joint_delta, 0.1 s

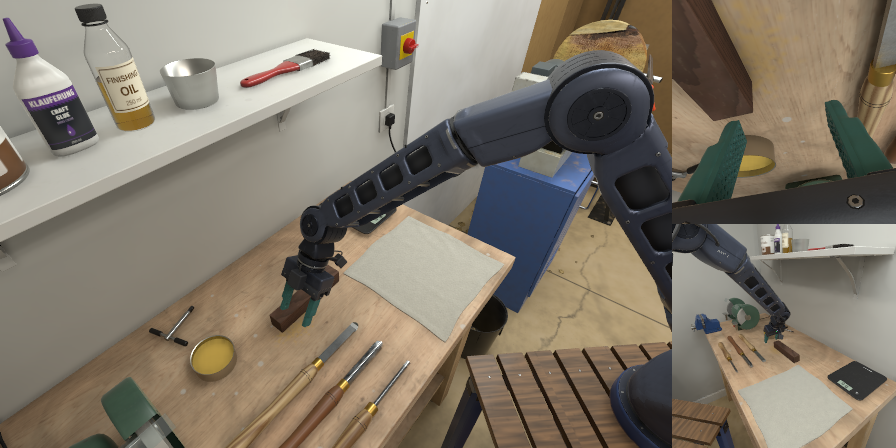R joints -57 37 11 97 33 42 -94, 381 678 961, -36 35 -87, -70 -71 0, 62. Camera -144 589 1682, 75 -2 -66, -6 -100 -4

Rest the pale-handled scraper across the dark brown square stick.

R469472512551504456526500
